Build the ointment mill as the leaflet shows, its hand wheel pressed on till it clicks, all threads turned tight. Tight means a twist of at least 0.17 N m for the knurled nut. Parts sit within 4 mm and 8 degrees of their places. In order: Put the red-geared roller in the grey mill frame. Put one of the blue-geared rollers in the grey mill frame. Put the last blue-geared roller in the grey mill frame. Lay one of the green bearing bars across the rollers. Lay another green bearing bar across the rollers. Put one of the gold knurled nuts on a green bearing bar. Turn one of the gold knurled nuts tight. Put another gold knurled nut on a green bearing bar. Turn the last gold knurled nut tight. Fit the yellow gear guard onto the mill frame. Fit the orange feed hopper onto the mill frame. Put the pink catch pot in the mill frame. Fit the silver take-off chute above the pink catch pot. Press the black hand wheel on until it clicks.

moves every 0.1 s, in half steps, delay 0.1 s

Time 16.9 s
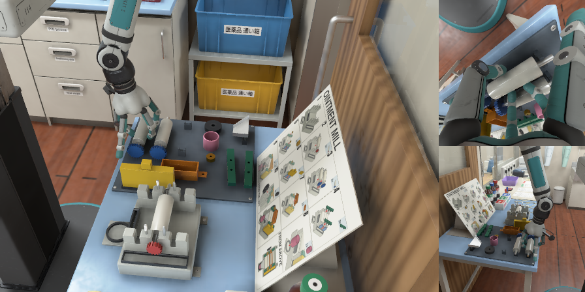C541 R450686475521598499598479494043t500471647i611464631m518525646r483524646l389464631e461526479

Rt500501500m498497500r502496500
Rt500499499m498497500r501498500
Rt500499499m498496500r499500500
Rm497496500
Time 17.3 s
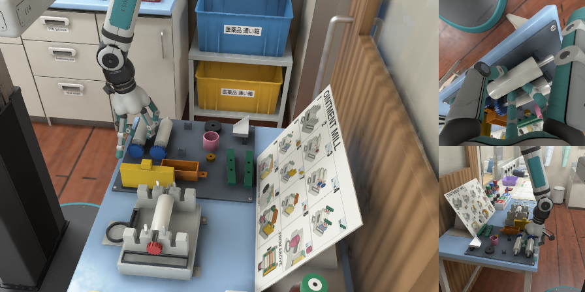C541 R450686475521598499598479494039t500472647i612464630m516522646r484522647l390464631e461526479

Rt500505498m498497498r503496498
R499496498t500516493i498501502m493490494r509488494l501500500
R498476497500502497500t500525487i495502504m488483489r514481489l503501503
R499454488t500527484i492502506m488481487r513481487l506502505
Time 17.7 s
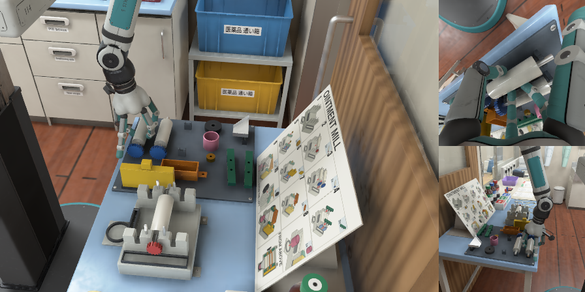C541 R450685475521598499598479494034t500473646i611464631m513520645r487520646l391465633e461524479

R503436460500500493500t500527484i492502506m490482489r510481489l505502504
R506426432500500490500i495501504m492482489r508481489l505502504
R509430416499500488500i499501501l505502504
R511440409499500486500i501500500r507481489l505501504
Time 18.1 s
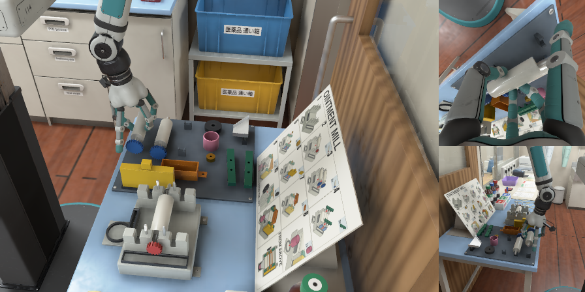C541 R452672466526596499596474493031t500474646i599467640m511519645r489519645l397467638e456510463

R511450409498500484500m493481489l503501502
R511454409498500484500
R513456408498502484500t500527484m494481490r506480489
R512458403498502484500i501500499l502500501
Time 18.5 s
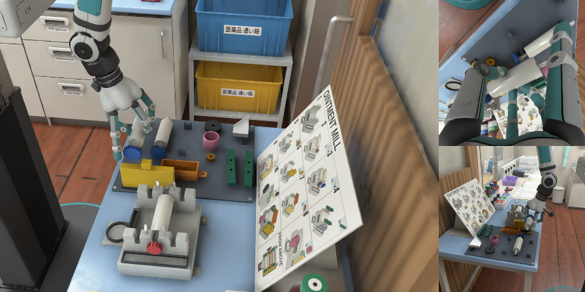C541 R455661446537593498593463494031t500474646i599468641m511519645r489519645l401468641e445502439

R513460398498500484500
R515462391498500484500m495480490r505480489l503501501
R516466385498500481500
R516472382497502480500i503499498m496480490l503501502
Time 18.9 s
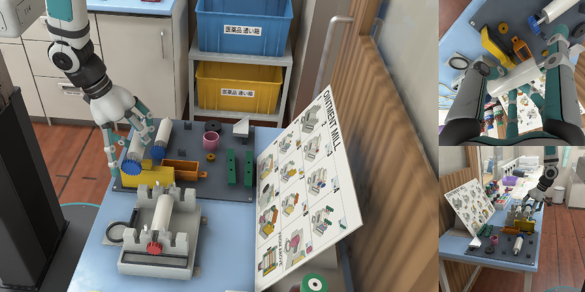C541 R459653424548588497587452494031t500473646i596469643m512519645r489518645l404469642e429496421

R516482379497502480500r505479489l505502503
R516496382498500481500
R514524396498500484500r504479489l502501501
R511548419498500487500m497479490l501500500
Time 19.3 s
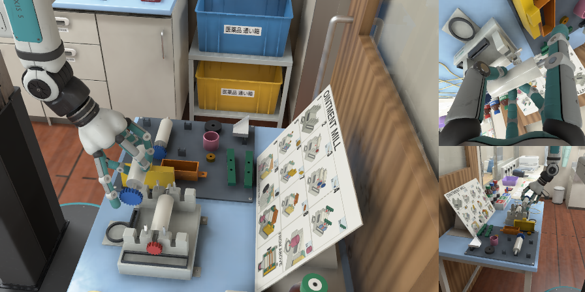C541 R463651398560580496580440494031t500473646i597469642m512519645r489518645l408470644e419502407

R506556455498500491500
R502548486r503479490l502500500
R498526501l502501501
R498506504
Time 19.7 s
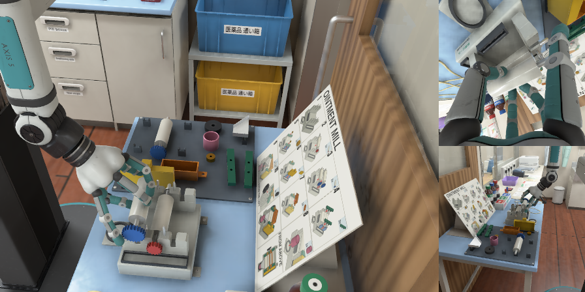C541 R465663389564577496577436494031t500473646i597469642m512518645r488518645l410470644e420513400

hold
Rm498479490r502479490
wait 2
R498498504m499479490r501479490l501500500
R499496506
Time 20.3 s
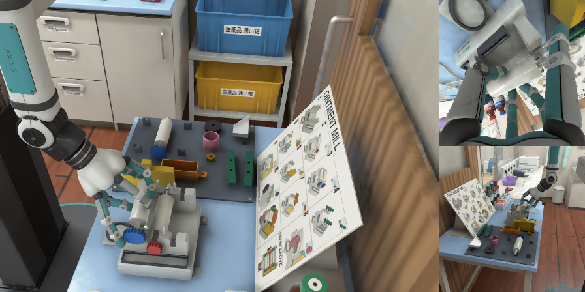C541 R465663389564577495577436494031t500473646i597469642m512518645r488518645l410471645e420513400

R498496504
Rm500479490r500479490
hold
hold
R501494504494504499500t500528483m500479491r499479491
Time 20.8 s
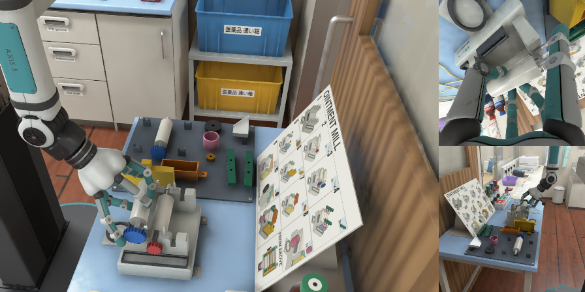C541 R465663390564577495577436494031t500473646i597469642m513518645r488518645l411471645e420513400

R501494504487508500500
R499500506
R498510504496502501500m501479491r498479491
R498520501
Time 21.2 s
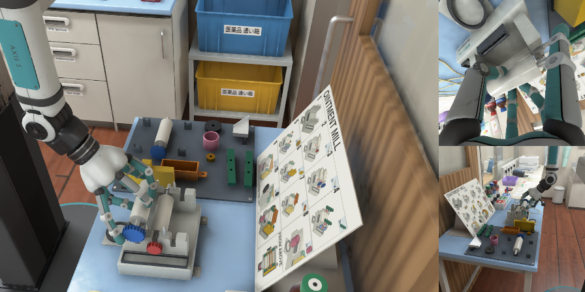C541 R465663390564576489576436495031t500473646i597469642m513518645r488518645l411471645e422513401

R498524501
R498524501
R497522502m502479491r497479491
R497518502
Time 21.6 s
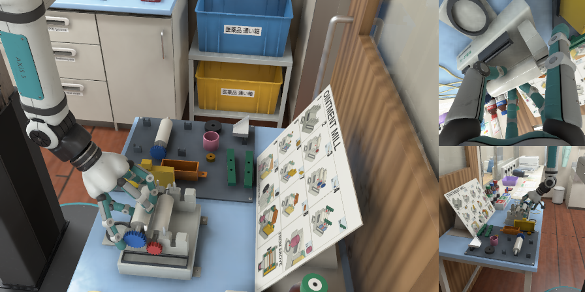C541 R465669390563577488577436495031t500473646i597469642m513518645r488517645l411471645e424520399

R497516500
R497512500
R497508502m503479491r496479491
hold
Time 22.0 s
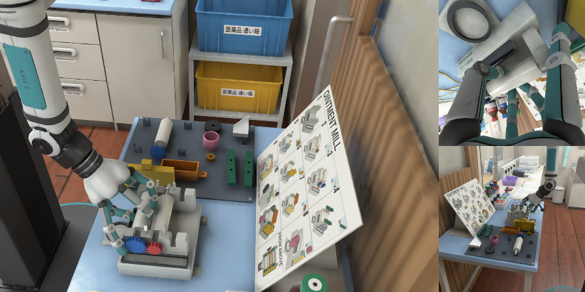C541 R465673390563577489577436495031t500473646i598468641m513518645r488517645l411471645e425523398

R498498501
hold
Rm504479491r495479491
R498498501t500523488m500485494r499485494
Rt500508497i501500500m500495499r500495499
Rt500499500m501500500r499500500
Rm501500500r499500500
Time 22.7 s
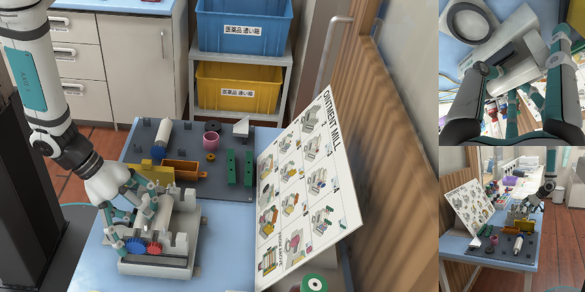C541 R465673390563577488577436495032t500471647i598469641m513518645r488518646l411471645e425524398

R496492501m501501500r499501500
R486476505t500500499i499500501m501501500r499501500
R477452513t500498499m502503500r498502500
R476430531501500502500t500495499i505498497m505506500r495506500l492497496
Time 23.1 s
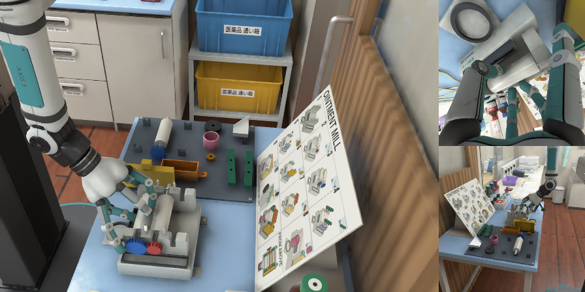C541 R463668391563577488577436495036t500470646i598468641m514520646r487519646l411471645e423518399

R480420556501500504500t500496500i508497494r494507500l487496492
R487436585503498508500t500499501i510497492m504505501r495506501l487496492
R491460607504498509500i506498495l487496491
R494484618503498510500l490497493
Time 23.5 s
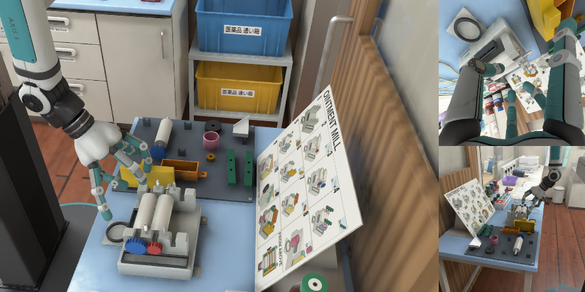C541 R460656404560579490579439495048t500466647i604466637m518525646r482525646l399467638e423506407

R495500619503498510500i504499497
R496512614504498509500i510497491m501501500l494498496
R498518607504498509500l495498496
R499522598504498509500i507498494
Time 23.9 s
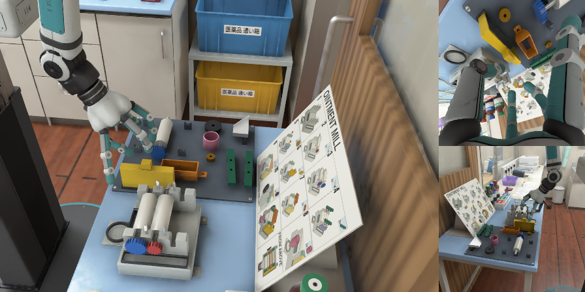C541 R459657432553584493584446494049t500467647i609465633m519526646r481526647l389464631e440504427

R500524593502498509500
R501526587503500508500i504498496
R500528586503500508500i502499498
R501532584503498508500
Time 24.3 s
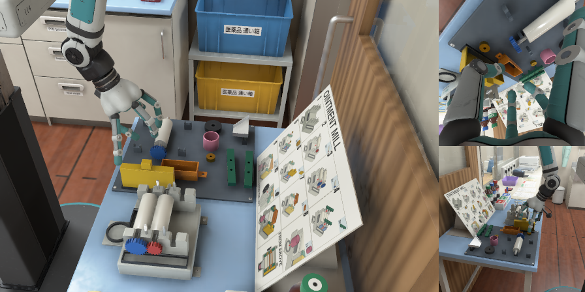C541 R459663451548588494587452493050t500467647i613463629m520527646r481526647l387463629e453510448

R503534583503498508500
R506538581503498508500
R505540576503498508500
R506538561502498506500
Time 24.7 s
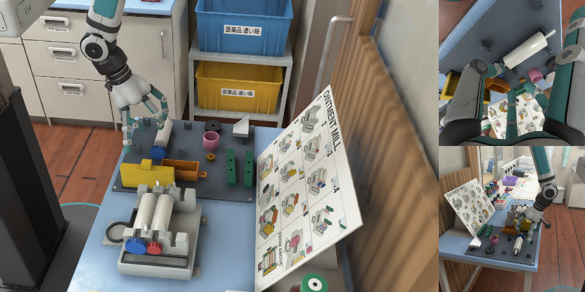C541 R460672469543590496590457494050t500467647i613463629m520527646r481526647l387463629e459517472

R507534540
R503520518501500502500
R500506503
hold
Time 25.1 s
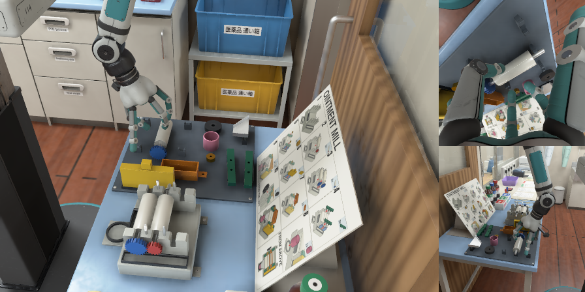C541 R461677474541591497591459494050t500467647i613463629m520527646r481526647l387463629e460521480

hold
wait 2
R498498497
R499498496
R499498496
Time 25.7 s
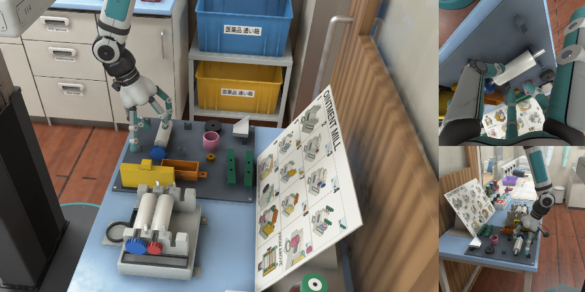C541 R461677474541591497591459494050t500467647i613463629m520527646r481526647l387463629e460521479

hold
hold
R506518498
R513536498
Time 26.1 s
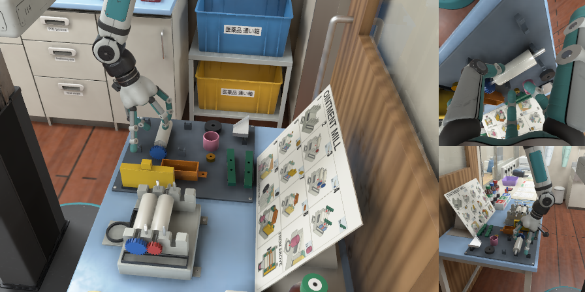C541 R462678474541591497591459494050t500467647i613463629m520527646r481526647l387463629e460522479

R515542496
R515536496
R508520497
R502506499
